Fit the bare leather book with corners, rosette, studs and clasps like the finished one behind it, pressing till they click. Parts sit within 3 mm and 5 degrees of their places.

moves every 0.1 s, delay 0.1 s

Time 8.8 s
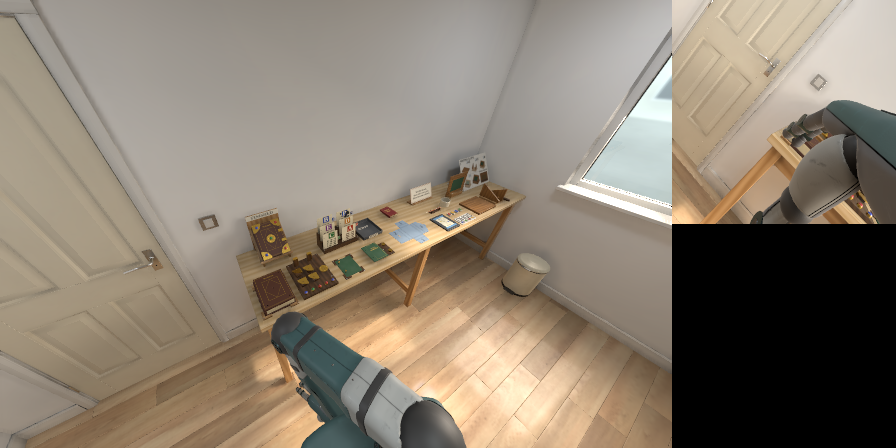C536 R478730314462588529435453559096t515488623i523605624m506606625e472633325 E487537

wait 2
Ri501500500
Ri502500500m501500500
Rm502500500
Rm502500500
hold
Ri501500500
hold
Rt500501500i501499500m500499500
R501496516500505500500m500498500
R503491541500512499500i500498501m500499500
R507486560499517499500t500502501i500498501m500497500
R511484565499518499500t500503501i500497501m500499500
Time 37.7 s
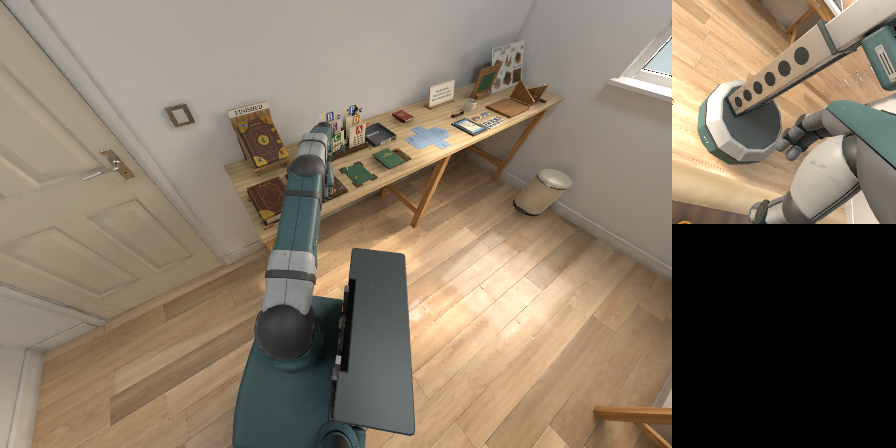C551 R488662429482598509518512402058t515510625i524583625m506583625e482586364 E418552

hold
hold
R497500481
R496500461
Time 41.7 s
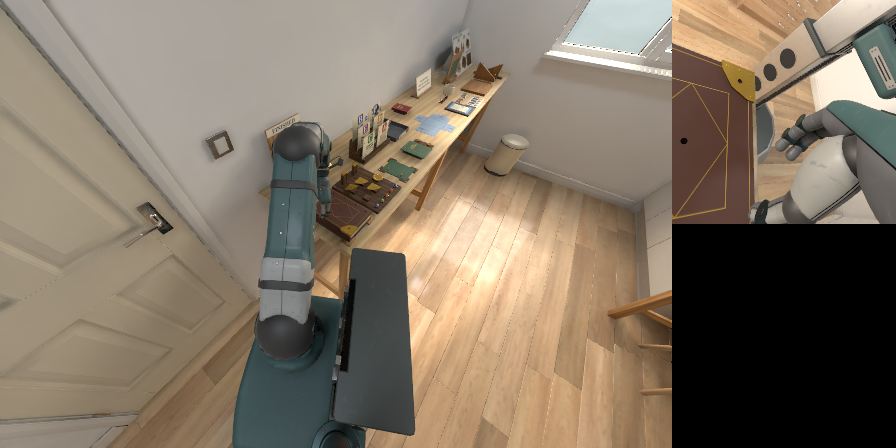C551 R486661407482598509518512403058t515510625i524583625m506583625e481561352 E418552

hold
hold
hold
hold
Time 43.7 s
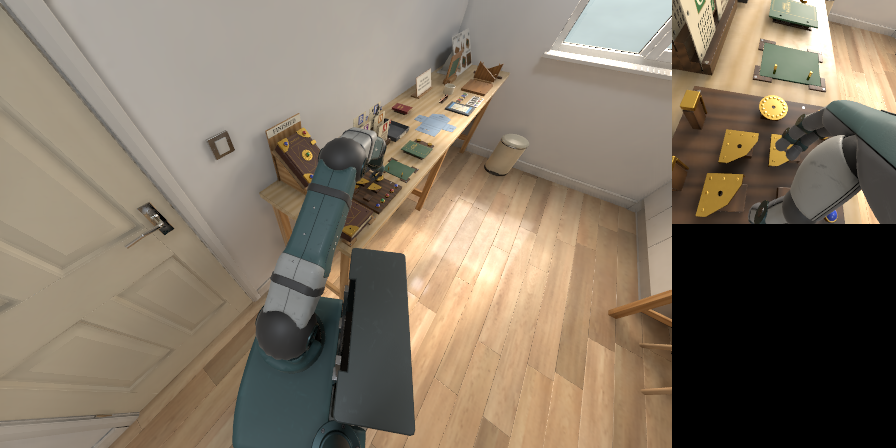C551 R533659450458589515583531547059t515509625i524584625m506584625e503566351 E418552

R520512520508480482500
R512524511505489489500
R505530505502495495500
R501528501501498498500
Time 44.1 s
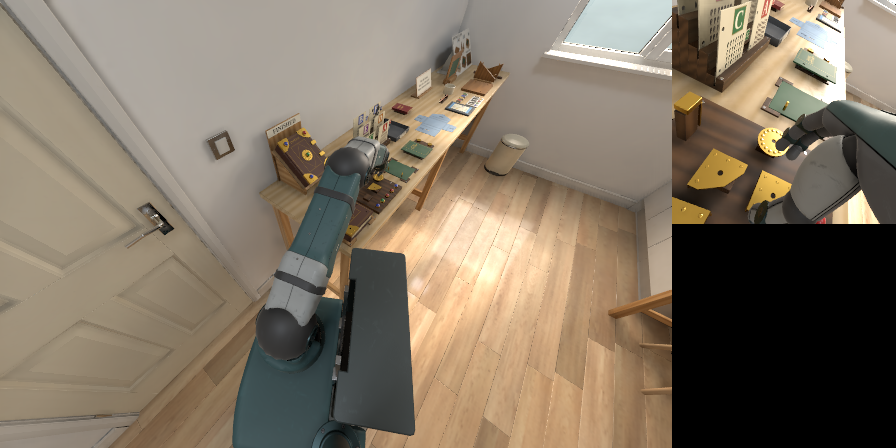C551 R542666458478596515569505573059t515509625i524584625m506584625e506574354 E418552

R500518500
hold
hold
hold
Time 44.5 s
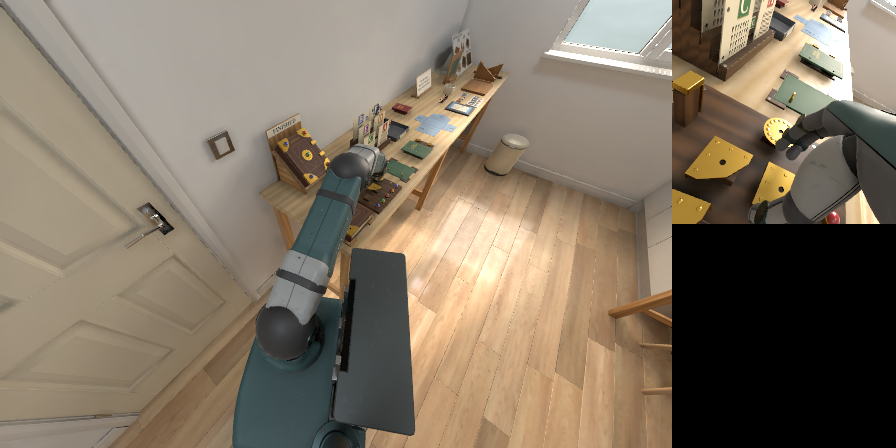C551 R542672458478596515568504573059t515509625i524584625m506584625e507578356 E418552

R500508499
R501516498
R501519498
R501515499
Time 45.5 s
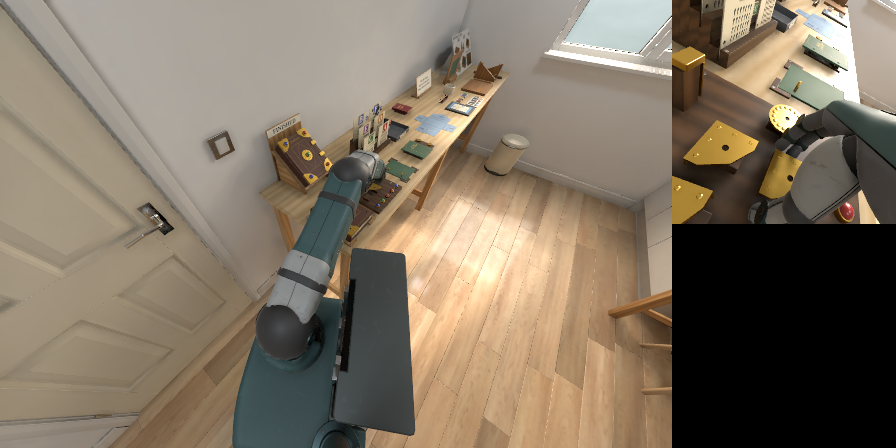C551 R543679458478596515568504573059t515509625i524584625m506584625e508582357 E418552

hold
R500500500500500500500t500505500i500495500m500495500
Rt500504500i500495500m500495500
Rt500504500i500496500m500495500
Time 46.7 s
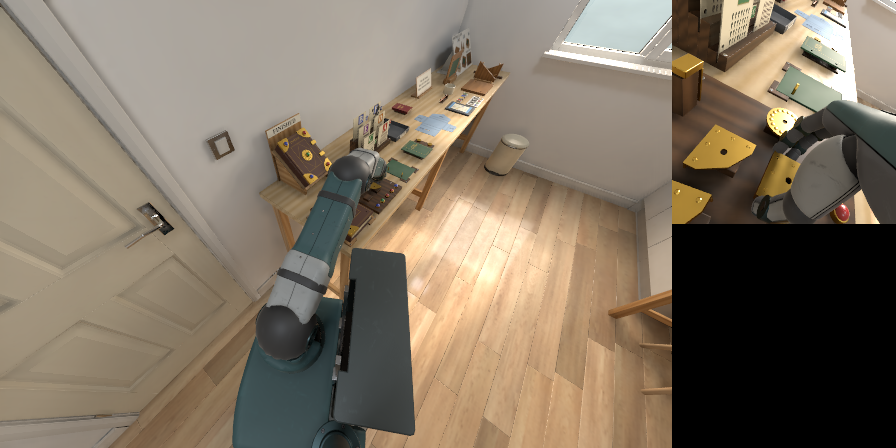C551 R543677458478596515569504573047t515516624i524577626m507578625e508581357 E418552

R489470494500499500500t500511499
R473473493500497500500
R458482492500494500500
R449490493499493500500
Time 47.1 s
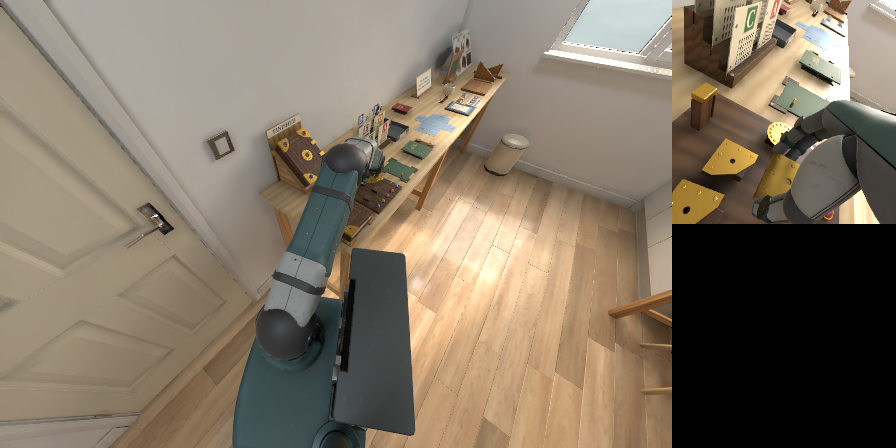C551 R538666456478596515567504574046t515515625i523576625m507577625e504571353 E418552

R445494493499492500500
R449495494500493500500
R466497496500495500500
hold
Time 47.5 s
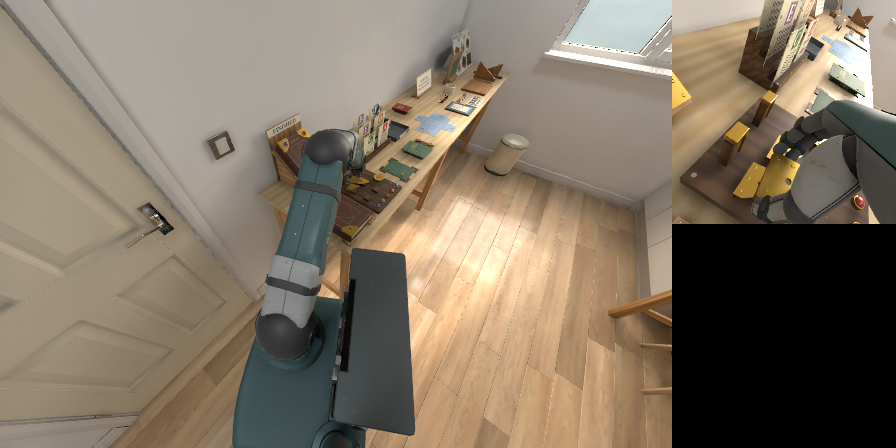C551 R516663452476596513558504581046t515515625i523576625m507577625e496562350 E418552

hold
R499500501
hold
hold
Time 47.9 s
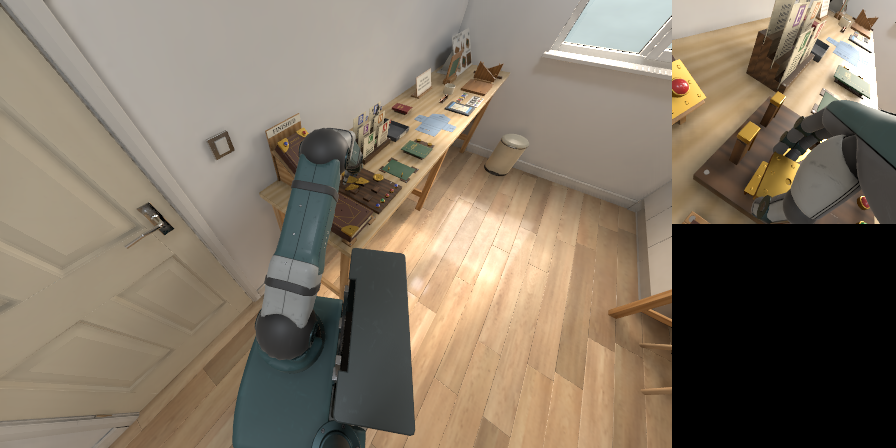C551 R514663452476596512558504582046t515515625i523576625m507577625e494561350 E418552

B499500501
B494500505
B488500510
B481500516
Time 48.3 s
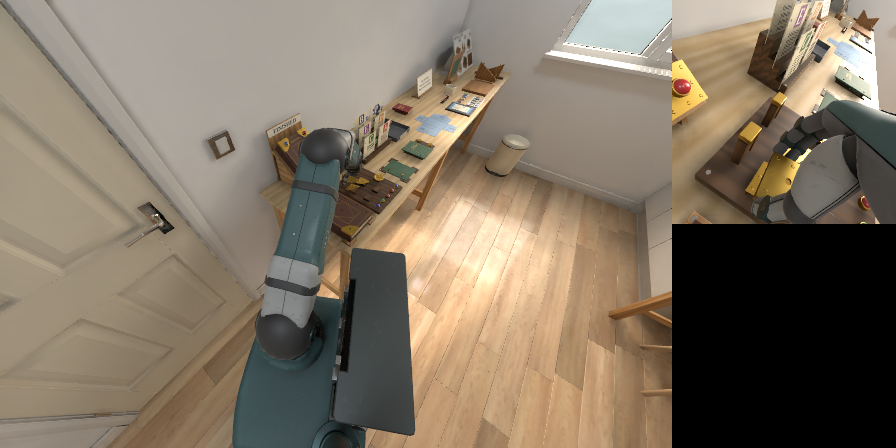C551 R514663452476596512558504582046t515515625i523576625m507577625e494561350 E418552

B474500522
B467499527
R500500500 B462499532
B456499536
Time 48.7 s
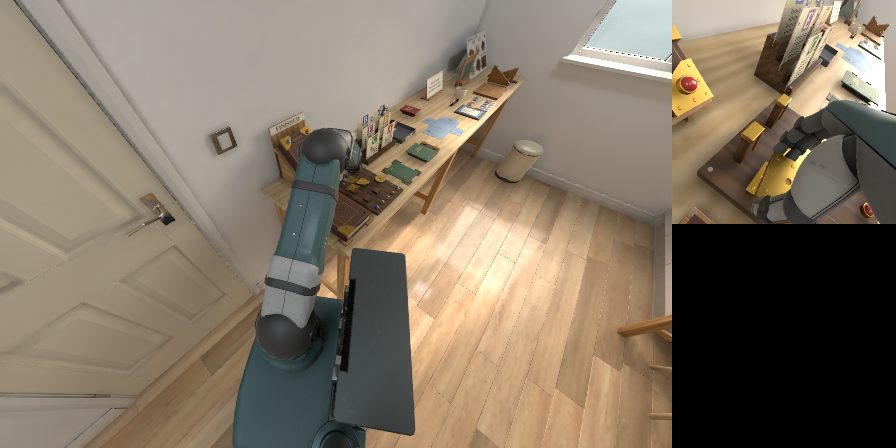C551 R514663452476596512558504582046t515515625i523576625m507577625e493561351 E418552

B451498541
B445498546
B441497549
R500500500 B437497551
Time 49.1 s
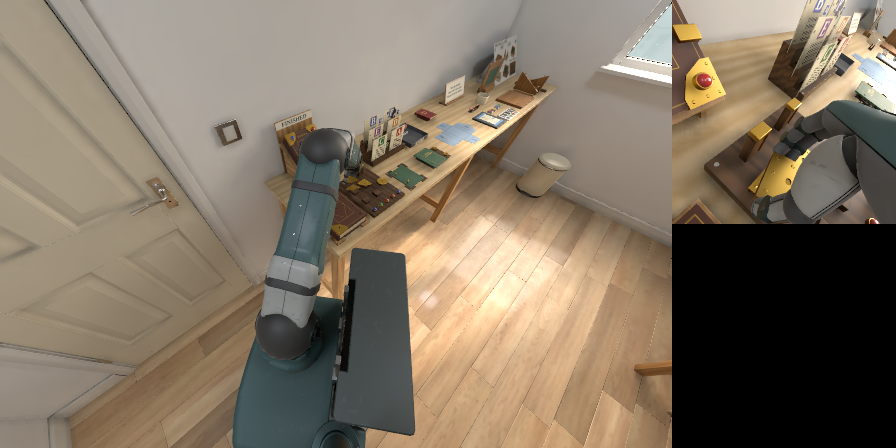C551 R514663452476596512558504582046t515515625i523576625m507577625e494561350 E418552

B433496555
B430496556
R500499500 B428496559
B426496560
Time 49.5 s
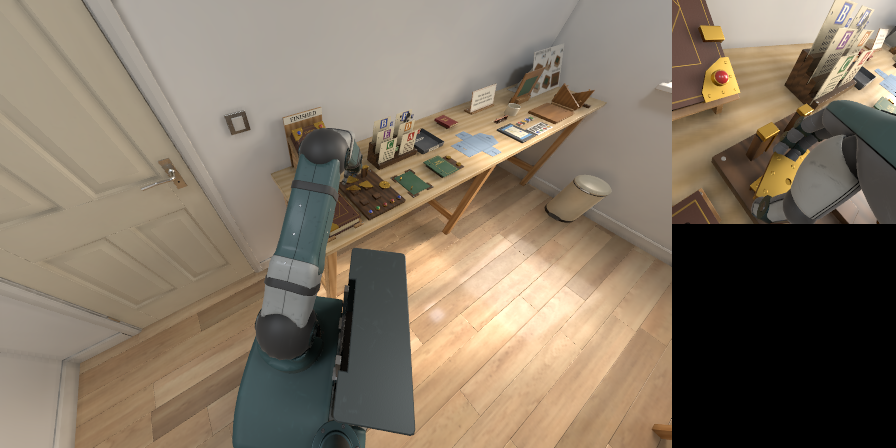C551 R514663452476596512558504582046t515515625i523576625m507577625e492561351 E418552

R499500500 B424495563
B423495564
B423495562
B423495561
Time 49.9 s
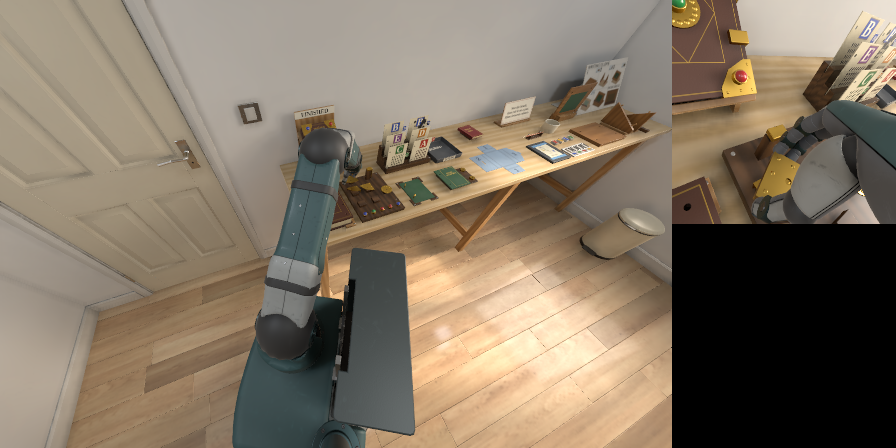C551 R513663452476596512557504582046t515515625i523576625m507577625e494561351 E418552

B424495562
B426496560
B428496557
B431496556
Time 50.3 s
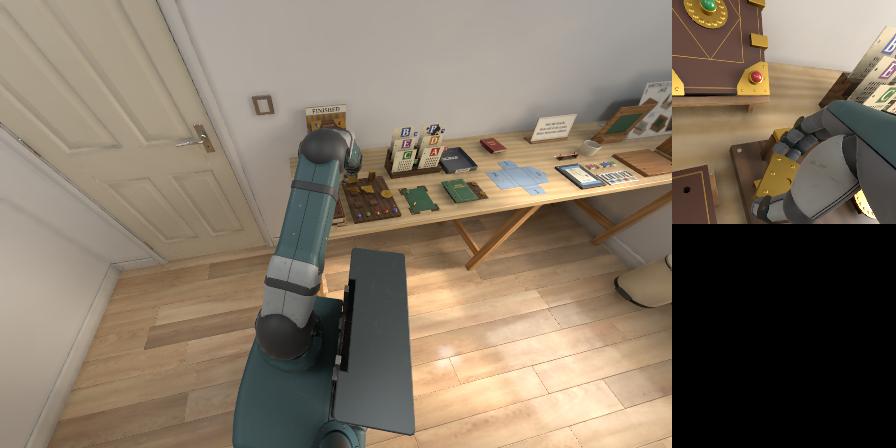C551 R513663452476596512557504582046t515515625i523576625m507577625e492561351 E418552

B434496555
B438496550
B442497546
B447497542
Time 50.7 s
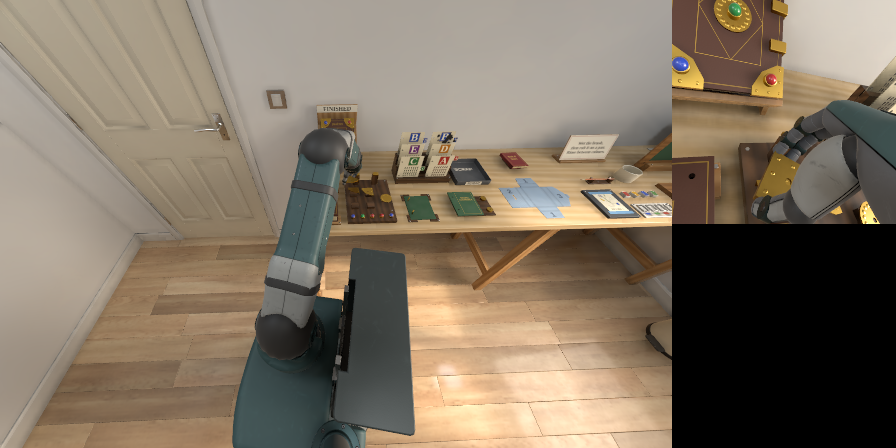C551 R513663452476596512557504582046t515515625i523576625m507577625e492561351 E418552

B453497538
B458498534
R500500500 B463498527
B469499522
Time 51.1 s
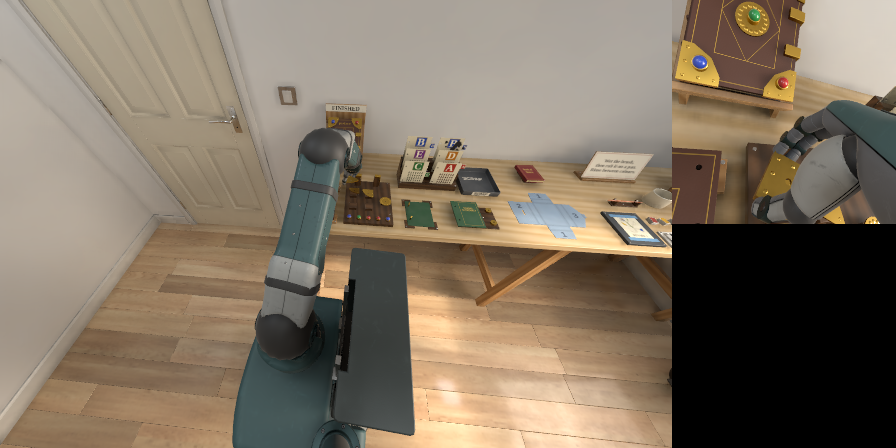C551 R513663452476596512557504582046t515515625i523576625m507577625e493561351 E418552

B476499517
R500499500 B482499511
B489499508
hold
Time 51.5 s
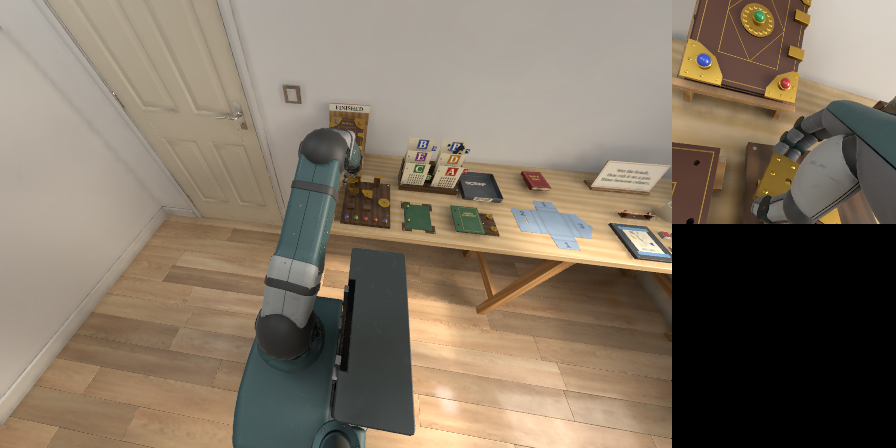C551 R514663452476596512558504582046t515515625i523576625m507577625e494561350 E418552

hold
hold
R500500500
hold
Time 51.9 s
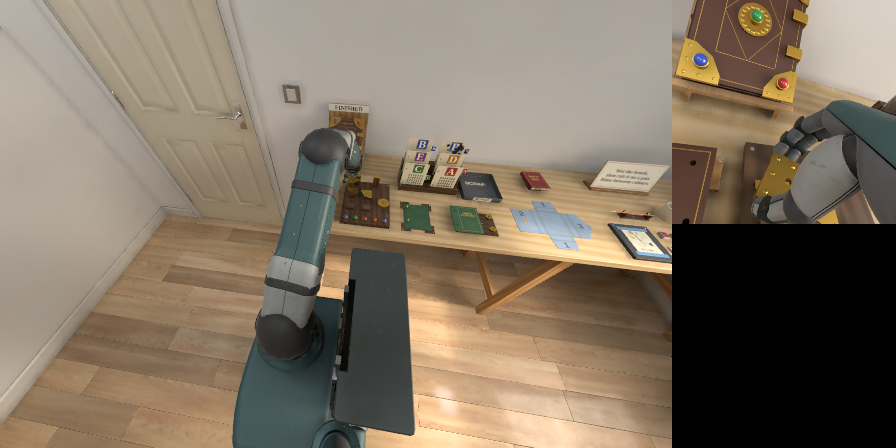C551 R514663452476596512558504582046t515515625i523576625m507577625e494561350 E418552

hold
hold
hold
hold
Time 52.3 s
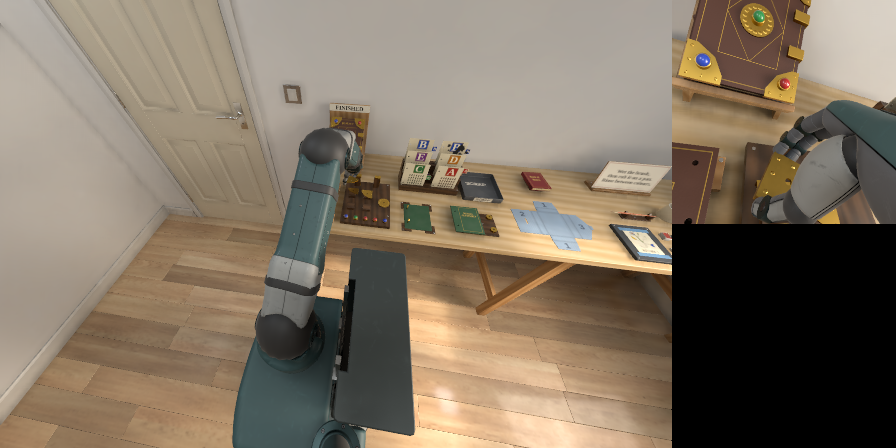C551 R514663452476596512558504582046t515515625i523576625m507577625e494561350 E418552

R478500507499495499500t502512498i500495499 B500500500
R455500514497489498500
R443500518496486498500
R443500518496487498500
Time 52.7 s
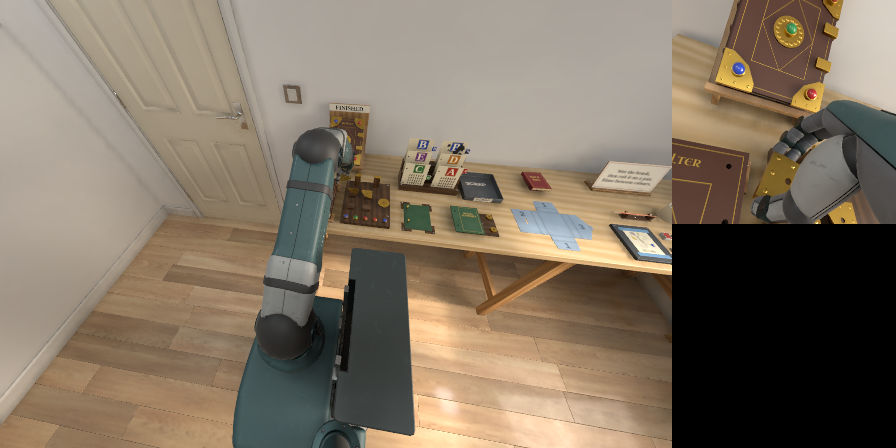C551 R502663456477597507549505587046t516515624i524576625m507577625e491562352 E418552

R444500518497487498500
R442499518497487498500t500511499m499494499
R442500518497487498500
R444501517497488498500
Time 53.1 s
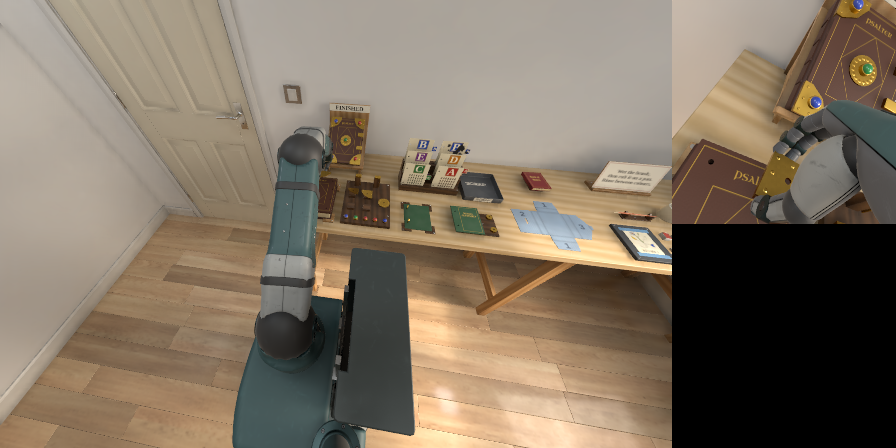C551 R482663462479598499535508593046t516515624i524576625m507577625e482567357 E418552

R455507513498490498500
R467513509498493499500
R483511505
R494504502
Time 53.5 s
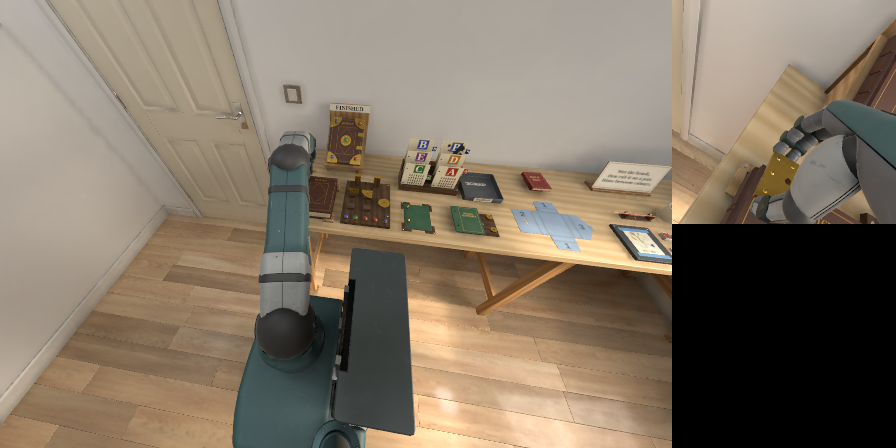C551 R464666467482598492521512597046t516515624i524576625m506577626e474576361 E418552

R499499500501500500500
hold
Rt499511499
R500501500
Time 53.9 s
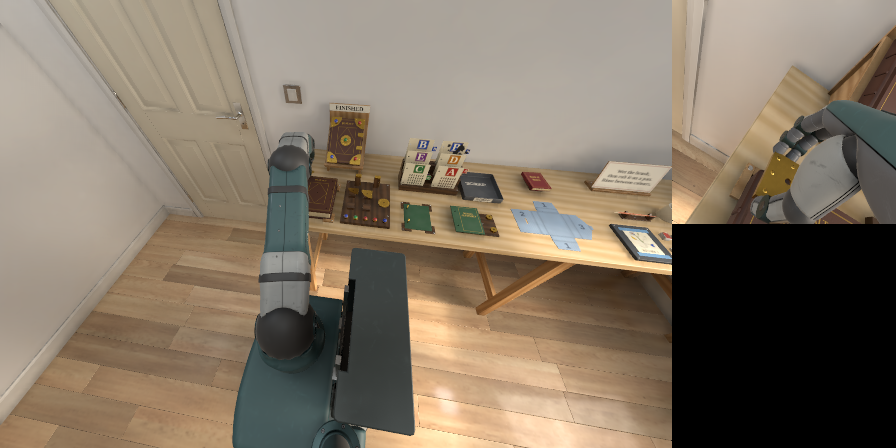C551 R462667468482598492520511597046t516515624i524576625m506577626e473577362 E418552

R500504500500498499500
R500508499500497498500
R500510500
R500509500
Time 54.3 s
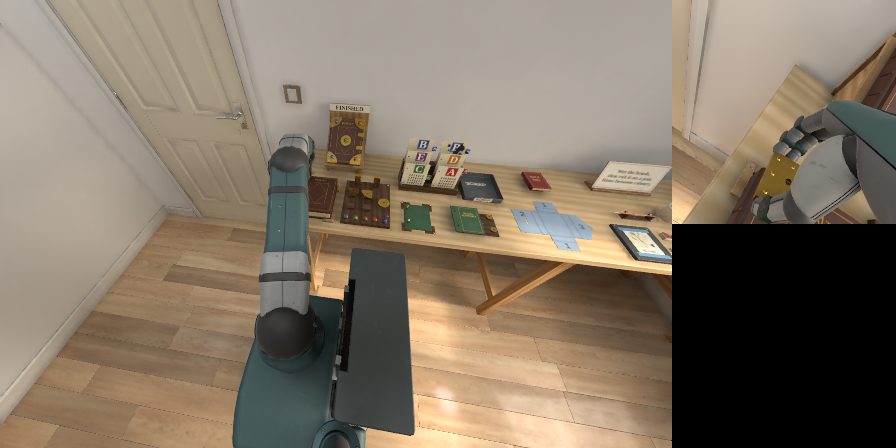C551 R462669467484598492518511598046t515515625i524576625m506577626e473578362 E418552

R500507500
R500504499
R501502498
R502500497
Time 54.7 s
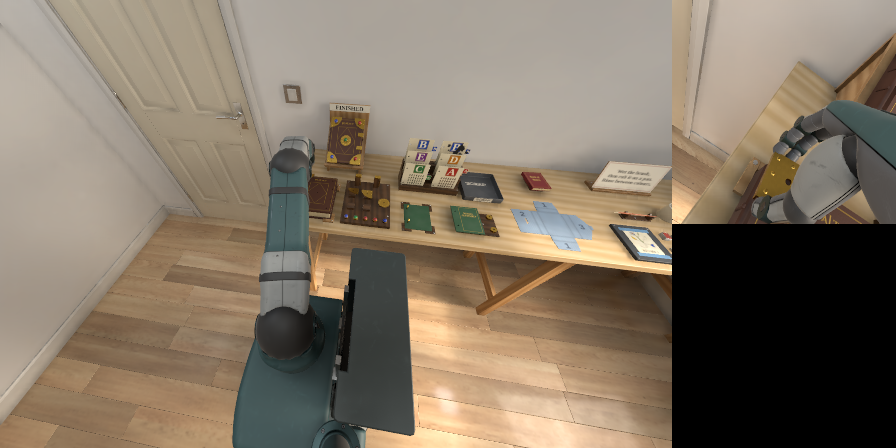C551 R462672467484598492517511598046t515515625i524576625m506577626e473580363 E418552

hold
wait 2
R501499500t500509499i500496500m500495499
Rt500503500i500499500m500498500
Rt500499500i500501500m500501500
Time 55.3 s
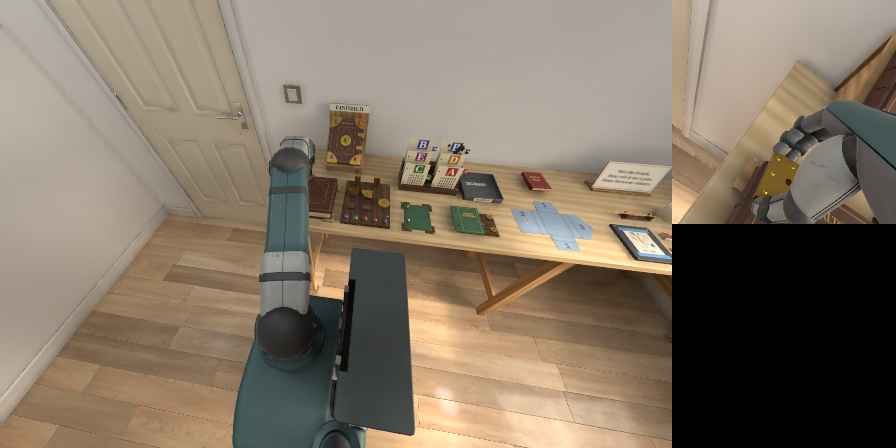C551 R463672467484598492518511598046t515515625i524576625m506577626e473579362 E418552

Rt500497500i500503500m500503500
Rt500495500i500505500m500505500
Ri500506500m500506500
Rt500498500i500504500m500504500
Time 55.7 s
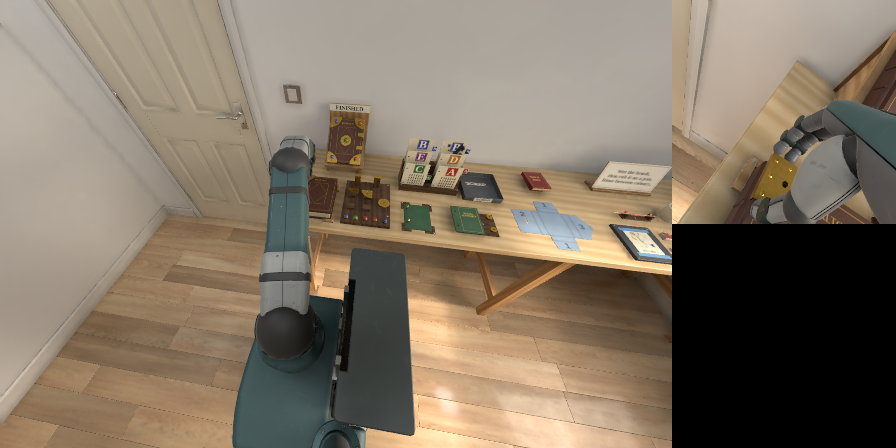C551 R463672467484598492518511598052t515512625i524579625m506580626e473579362 E418552

R502497499m500501499
R512487496500499498500
R525477492501498497500
R540480487502497495500
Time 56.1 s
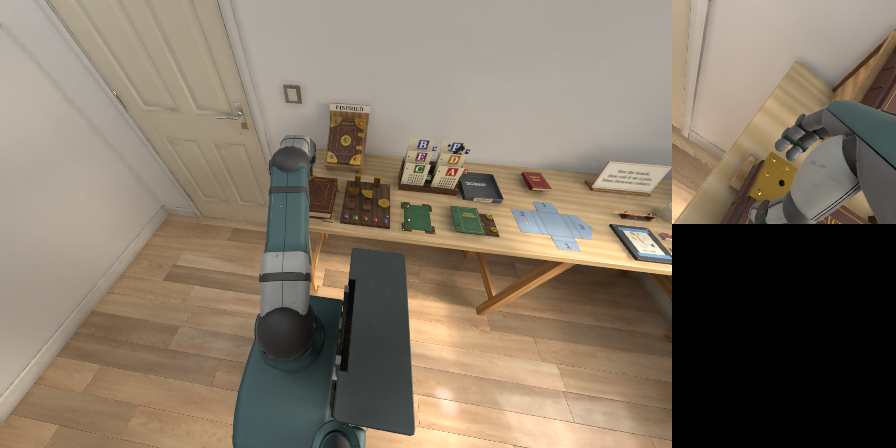C551 R465670466485599492517511598058t515510625i524583625m506583625e474577361 E418552

R549491484502497493500
R554499483501496492500
R555500483501496492500i500501500m500501500
R555500483500497492500
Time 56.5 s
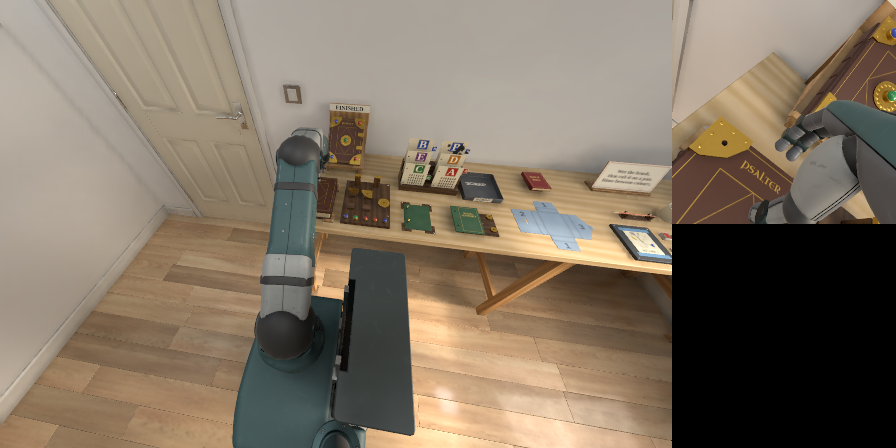C551 R484665460494600494514507599057t515510625i524583625m506583625e481568357 E418552

R555500483500497492500
R555500483500497492500
R555500483500497492500t500499500i500501500
R556500483500497492500
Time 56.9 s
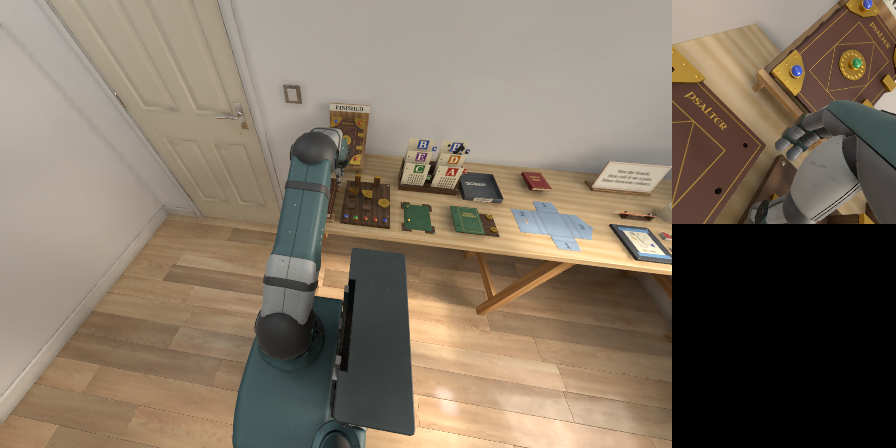C551 R506665454506600495510505599058t515510625i524583625m506583625e490564353 E418552

R556500483500497491500
R554502483500497492500
R549505484499498492500
R534515489499499495500
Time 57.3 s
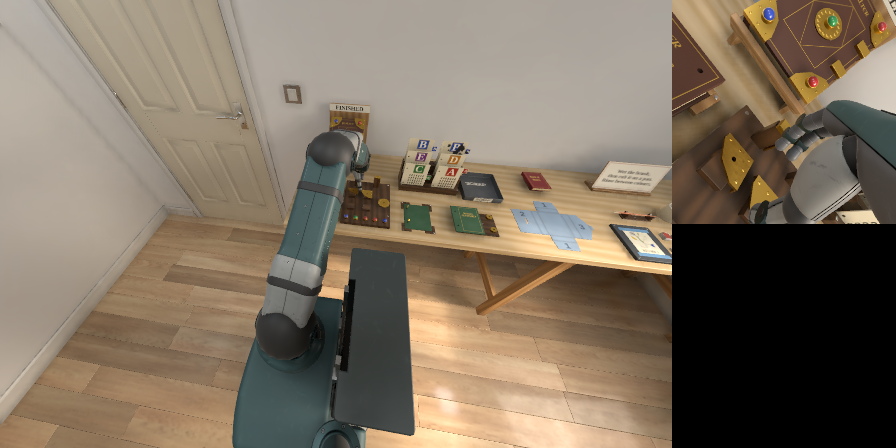C551 R529665447518598495506504600059t515509625i524584625m506584625e498563350 E418552

R517522495
R506517498500500499500
R502507499
hold
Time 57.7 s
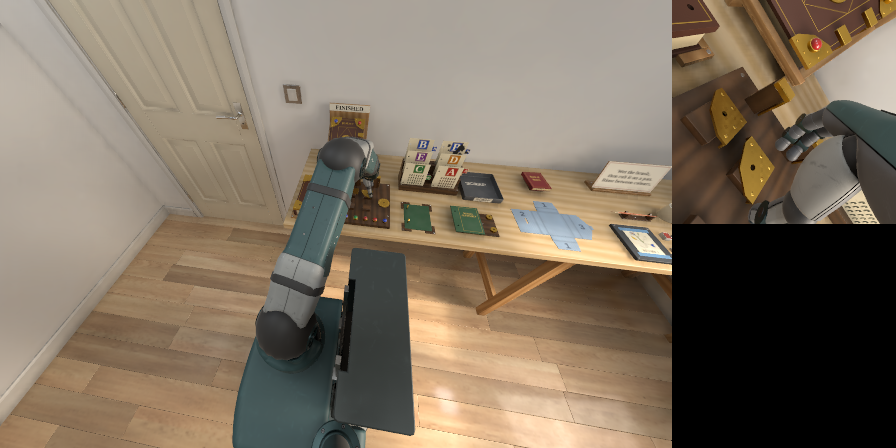C551 R538672444523597495506504600059t515509625i524584625m506584625e503567351 E418552

hold
R500509502
R501517503
R501519502
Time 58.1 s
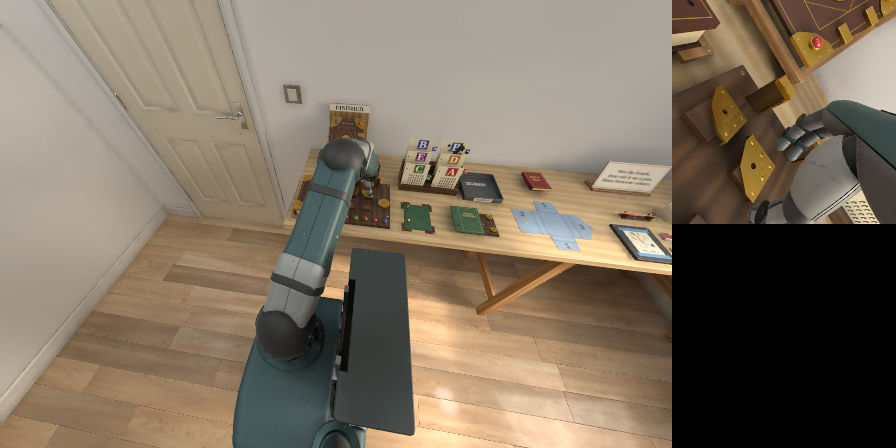C551 R539672444523597495506504600059t515509625i524584625m506584625e503567352 E418552

R500514502
R499508500
hold
hold
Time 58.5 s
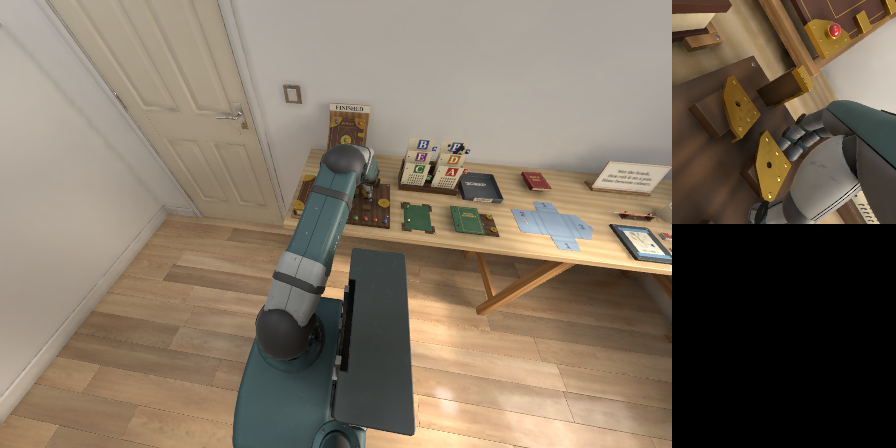C551 R539679445523597495506504600059t515509625i524584625m506584625e504572354 E418552

R500500500
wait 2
Rt500504500i500495500m500495500
R500500500
Rt500504500i500495500
Rt500504500i500495500m500495500
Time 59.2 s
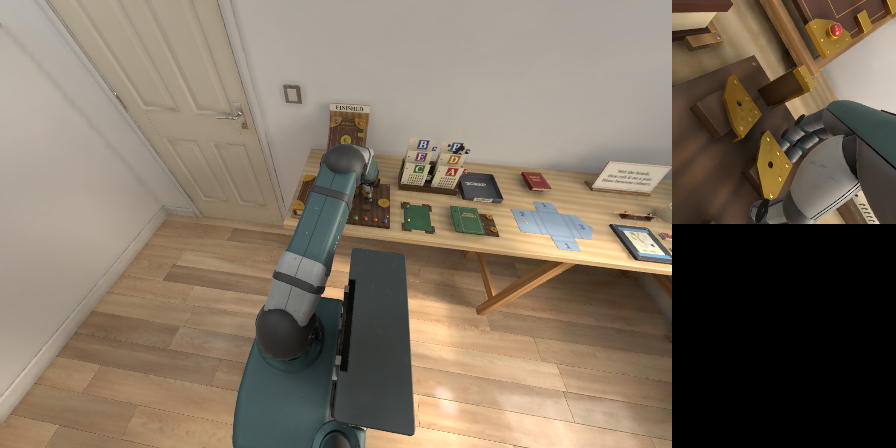C551 R539679445523597495506504600052t515512625i524580625m506579625e504572354 E418552

Rt500504500i500495500
Rt500504500i500499500
Rt500503500i500499500m501500500
Rt501507499i499498500m500499500
Rt501511498i499495499m500497499
